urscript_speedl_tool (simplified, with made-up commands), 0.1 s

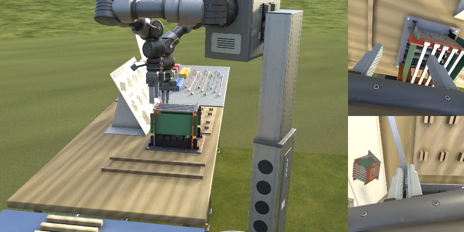R -39 588 2047, 0 100 0, 99 0 11, 7. L -81 473 1727, 0 100 0, 15 0 99, 79. Base. Camera 708, 0 31 95, 100 -1 0

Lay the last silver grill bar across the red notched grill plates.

right: speedl(in_tool([-0.101, 0.015, -0.165, -0.04, 0.00, -0.72]), a=5)
right: rq_move(255)
left: speedl(in_tool([0.000, 0.000, 0.000, 0.00, 0.00, 0.00]), a=5)
left: rq_move(71)
set_base([0.000, 0.000, 0.00])
